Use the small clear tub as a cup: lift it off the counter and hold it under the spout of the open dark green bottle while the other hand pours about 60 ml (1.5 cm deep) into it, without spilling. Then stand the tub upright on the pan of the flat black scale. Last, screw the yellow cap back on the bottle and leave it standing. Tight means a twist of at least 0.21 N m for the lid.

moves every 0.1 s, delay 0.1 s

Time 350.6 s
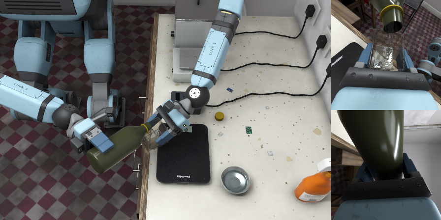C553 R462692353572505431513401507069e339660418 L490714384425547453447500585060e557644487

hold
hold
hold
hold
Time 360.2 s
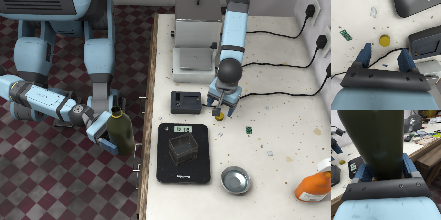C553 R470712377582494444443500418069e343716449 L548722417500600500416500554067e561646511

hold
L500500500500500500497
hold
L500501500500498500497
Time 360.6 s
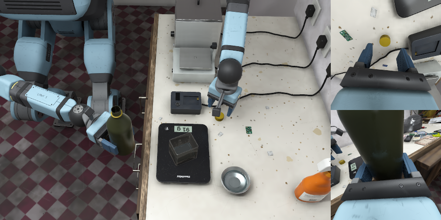C553 R470712377582494444443500418069e343716449 L548722417500600500416500554061e561646511

L500503500500493500500
L500505499500486500497
L500508499499480500500
L500510499499476500497
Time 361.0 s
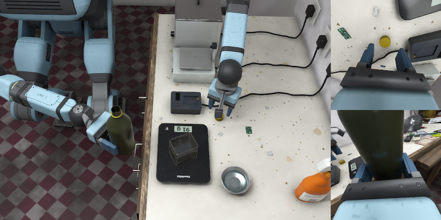C553 R470712377582494444443500418069e343716449 L548724416500600500409500541055e561646510

L501510499500476500500
L500511498500479500497
L500514499500486500500
L500516500500493500497
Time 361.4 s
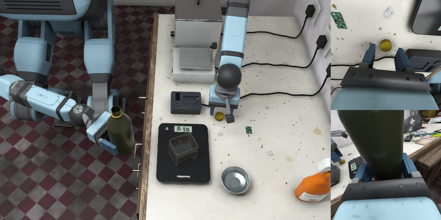C553 R470712377582494444443500418069e343716449 L549728416500600499401500511049e560645508

L500516500
L500512500
L500505500
hold
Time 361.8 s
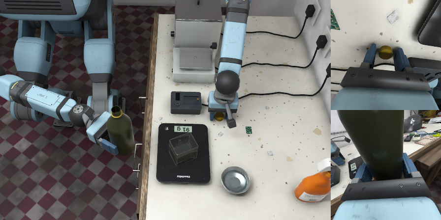C553 R470712377582494444443500418069e343716449 L549735416500600500400500505046e560645505

hold
L500500500500500500495
hold
hold
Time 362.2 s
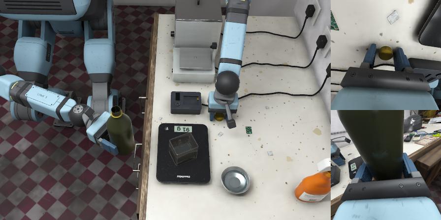C553 R470712377582494444443500418069e343716449 L549735416500600500400500505046e560645505

hold
L500500500500500500495
hold
L500500500500500500495
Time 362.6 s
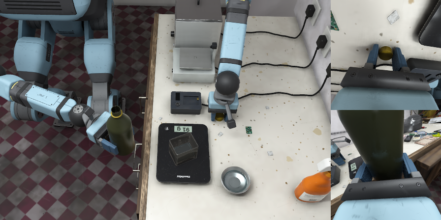C553 R470712377582494444443500418069e343716449 L549735416500600500400500505036e560645505

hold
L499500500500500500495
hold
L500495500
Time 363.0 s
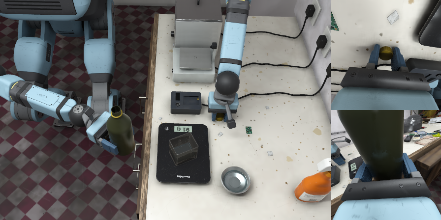C553 R470712377582494444443500418069e343716449 L549735416500600500400500505031e560645505

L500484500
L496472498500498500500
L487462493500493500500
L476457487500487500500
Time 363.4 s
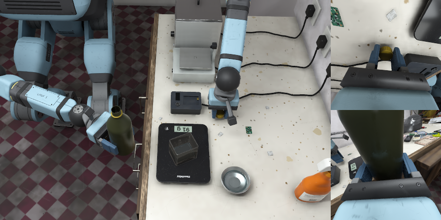C553 R470712377582494444443500418069e343716449 L547726415500600499400500502031e560645508

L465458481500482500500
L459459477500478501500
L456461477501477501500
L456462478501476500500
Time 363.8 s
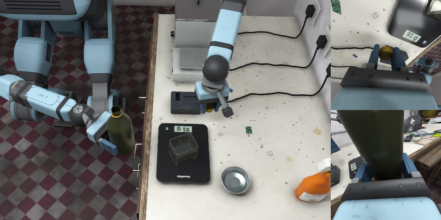C553 R470712377582494444443500418069e343716449 L534710408500600499403499478031e560643503

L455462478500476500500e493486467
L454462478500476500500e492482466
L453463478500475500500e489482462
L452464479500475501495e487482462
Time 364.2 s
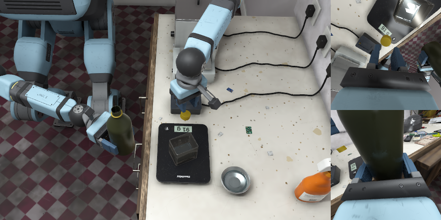C553 R470712377582494444443500418069e342716449 L514693398500600499417500445026e557638488

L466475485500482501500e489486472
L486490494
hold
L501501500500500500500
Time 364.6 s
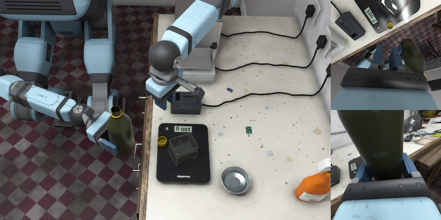C553 R470712377582494444443500418069e342717449 L500682392500600500434500425021e553632477

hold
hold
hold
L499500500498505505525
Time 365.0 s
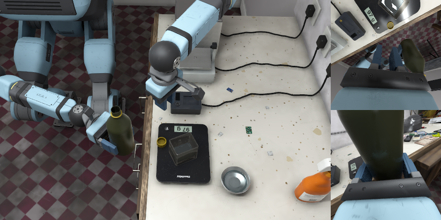C553 R470712377582494444443500418069e342716449 L500683392500600500434500425021e553632476

L498501501496510510500
L498501502493516516500
L497501502491521521500
L496502502490524523500
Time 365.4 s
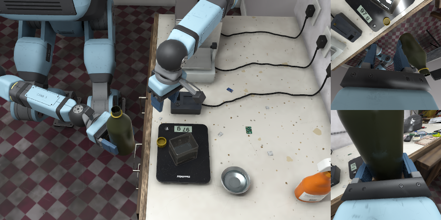C553 R470712377582494444443500418069e342716449 L499683392485599495425485436046e555635481

L496501502487524524500
L496502503482520524500
L497503503476514524500
L497504502472508521500
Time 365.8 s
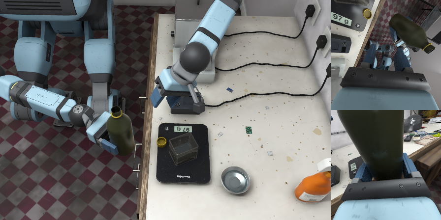C553 R470712377582494444443500417069e342716449 L497684393445582485422442475046e559642495

L498504501469502519500
L498506501467496515500
L500509501467490511500
L500511501473486504500
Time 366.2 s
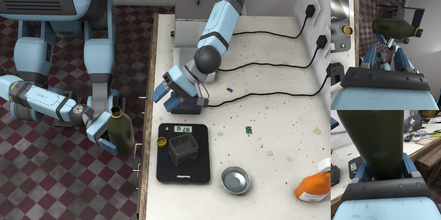C553 R470712377582494444443500418069e342716449 L496686393428554457438422505046e560644507

L501513500479485499500
Re500500500 L500513500482485497500e500509513
L501515500486483493500e499510509
L501518499490482488500
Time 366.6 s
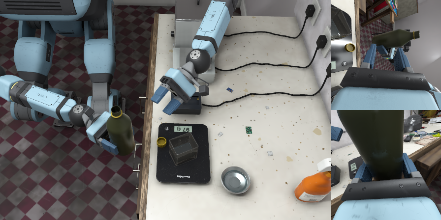C553 R470712377582494444443500418069e342716448 L497692393442531424435426519046e561648517

L501521499493481486500
L501520498495482484500
L501522499499483481500
L500520500501486484500
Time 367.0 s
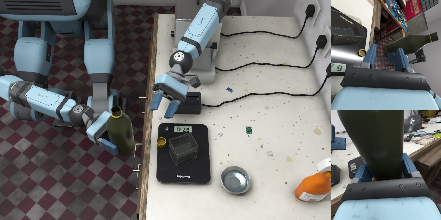C553 R470712377582494444443500418069e342716448 L497699393469532411419442508046e561649514

L499513500501491489500
L500507500501496494500
hold
hold
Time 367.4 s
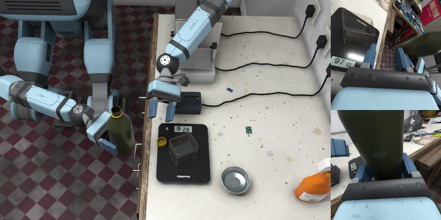C553 R470712377582494444443500418069e342716448 L497706393488537408410457495046e560646505

L500506499503496493500
L499514498506493486500e496495474
Re499499498 L498521498509491480500e494499462
R500500500e500499500 L499524497510489477500e491504456
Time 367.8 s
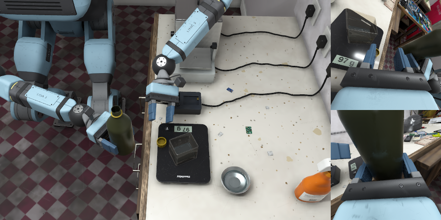C553 R470712377582494444443500418069e342717448 L497709393497542409406468488046e560645499

Re501500502 L499524496508490480500e490507458
L500521492505493486500
L502518489503497493500
L504516488
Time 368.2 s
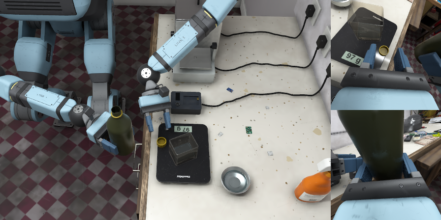C553 R470712377582494444443500418069e342716448 L496719390523549416404498473046e556647482

L504514488
L503511489500500500500
L502506494
R500499500
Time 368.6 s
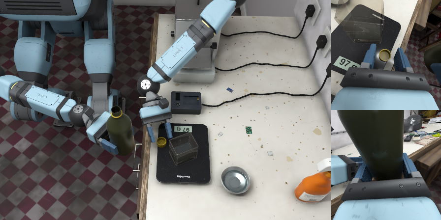C553 R470712377582494444443500418069e342716448 L498725385524550417404500472046e553648476

hold
hold
L499502499
L499504499
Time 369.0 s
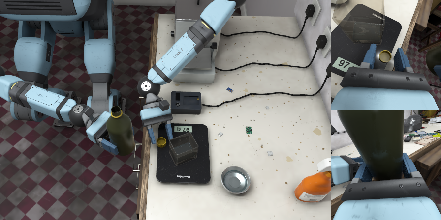C553 R470712377582494444443500418069e342716448 L498726385524550417404500472046e553649475

L499503499
L500501500500500500497
hold
hold
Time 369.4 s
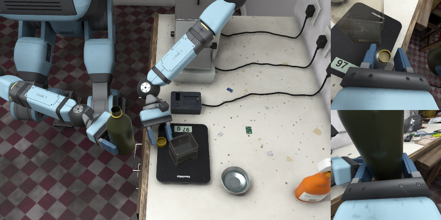C553 R470712377582494444443500418069e342716448 L498727384524550417404500472043e553649475

L500500500500500500497
hold
L500500500500500500497
hold
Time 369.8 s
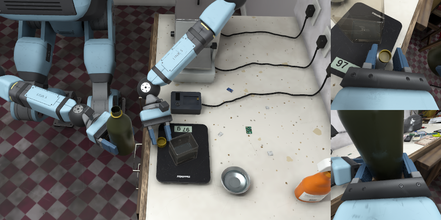C553 R470712377582494444443500418069e342716448 L498727385524550417404500472040e553649475

L500500500500500500497
hold
L500500500500500500497
hold
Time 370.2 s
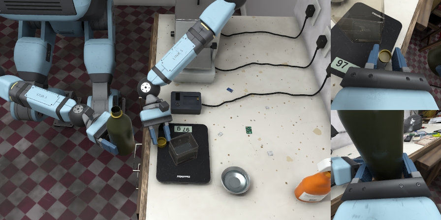C553 R470712377582494444443500418069e342716448 L498727384524550417404500472034e553649475

L500500500500500500497
hold
L500500500500500500497
L499498501
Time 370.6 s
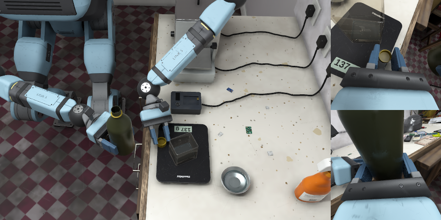C553 R470712377582494444443500418069e342716448 L498727384524550417404500472031e553649475

L498490507
L499481513501499500500
L509478518505495505497
L522481520510491511500
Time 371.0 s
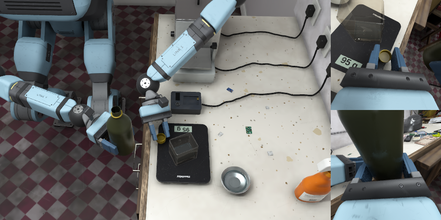C553 R470712377582494444443500417069e342716448 L498721389525552418404499471031e556647482

L537487520516487517500
L547493519520484522500
L551497516521482524500
L552500512522482524500
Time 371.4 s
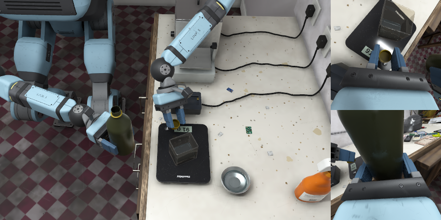C553 R470712377582494444443500418069e342716448 L515716397522576440415484449031e560645502

L552503508522482523500
R500500500 L551505504521482523500
L550507499521483523500
L549509494520483522500
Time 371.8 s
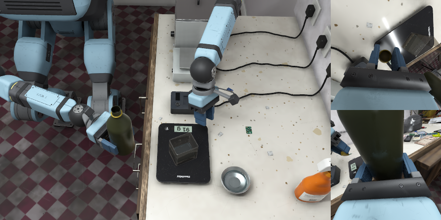C553 R470712377582494444443500418069e342716448 L538718400503596472440479423031e560645505

L547511490519484521500
L546512487519485520500
L545512485518485519500e489500447
L542513485516486517500e484503443
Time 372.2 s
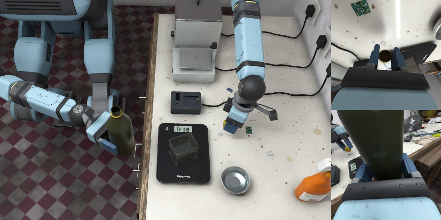C553 R470712377582494444443500418069e342716448 L557722396479598495462488408031e558645492

L531514488511490512500
L519515492507493507500
L509516497504496503500
L503515500
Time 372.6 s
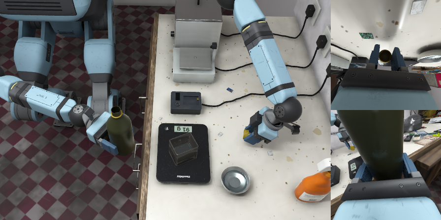C553 R470712377582494444443500418069e342716448 L571729390459591508480499402031e551649470

L501509500
L500503500
L500500500
hold
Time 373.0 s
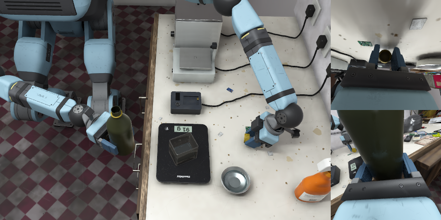C553 R470712377582494444443500418069e342716448 L571732390459591508480500402031e550650469

hold
L503501501
L507502502
L507503502
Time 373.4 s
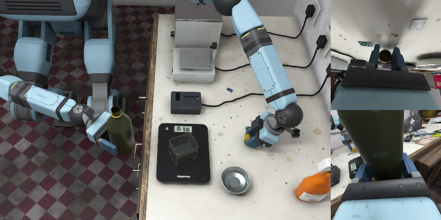C553 R470712377582494444443500418069e342716448 L572732391459591508480500402031e550651469

L505503502
L503502501
L501502500
L500501500
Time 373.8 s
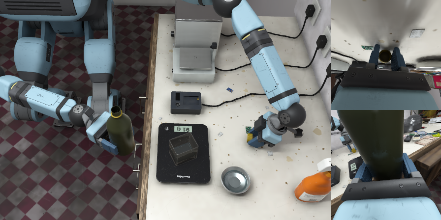C553 R470712377582494444443500418069e342716448 L574734391459591508480500402031e550652468

L500500501500500500521
hold
L500500500
hold
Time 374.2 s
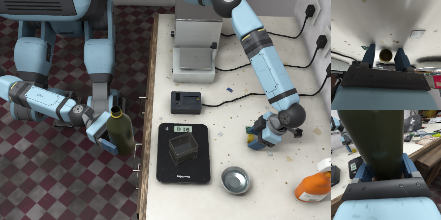C553 R470712377582494444443500418069e342716448 L574734391459591508480500402052e550652468

L500500500500500499500
L500498500499500494500
L500497500497501488500
L500499501496501479500e510482522
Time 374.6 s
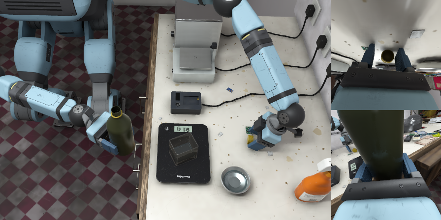C553 R470712377582494444443500418069e342716448 L574734391462592508480500402052e551651470

L500502501495500471500
L499502501493500467500
L500499500492500465500
L500496500492500464500e506499516
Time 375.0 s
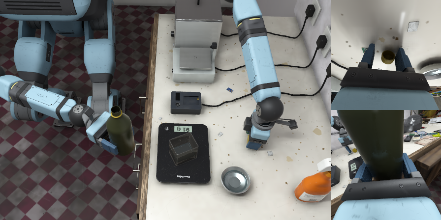C553 R470712377582494444443500418069e342716448 L574734392501600500480501402052e555644480

Re498499497 L500495500493500464500e503505510
Re501500502 L501495500493500464500e501506502
L501495499492500465500
L500496499493500468500
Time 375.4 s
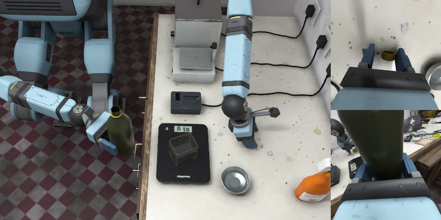C553 R470712377582494444443500418069e342716448 L574732392553584490480501402052e556645484

L500498499494500471500e495510487
L500499500495500479500
L500499500497500487500
L501498500499500493500
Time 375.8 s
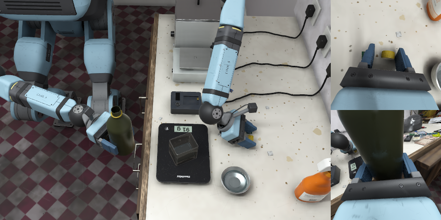C553 R470712377582494444443500418069e342716448 L574731391582555483480499402052e555648479

L500500500
hold
L500500500
L500500500500500500497
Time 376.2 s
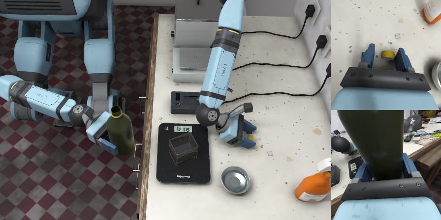C553 R470712377582494444443500418069e342716448 L574731391585549482480500402052e554649478

L500500497500501501500
L500501494
L500501496500500500497
hold
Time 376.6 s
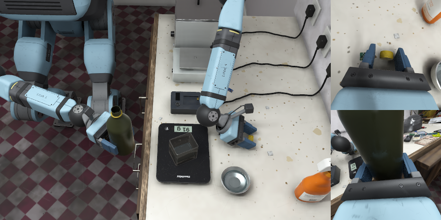C553 R470712377582494444443500418069e342716448 L574731390585550481479500402046e554649477

L500500500500500500497
hold
L500499500500500500497
hold
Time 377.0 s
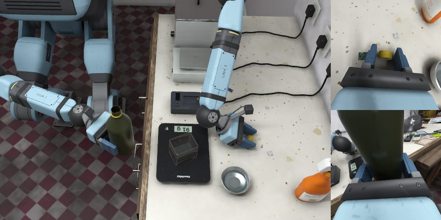C553 R470712377582494444443500418069e342716448 L574731390585550481479500402040e554649477

L500500500500500500497
hold
L500500500500500500497
hold
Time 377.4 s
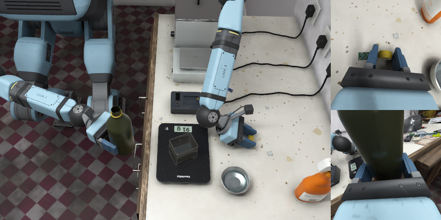C553 R470712377582494444443500418069e342716448 L574731390585550481479500402034e554649477

L500500501500500500497
hold
L500500500500500500497
hold
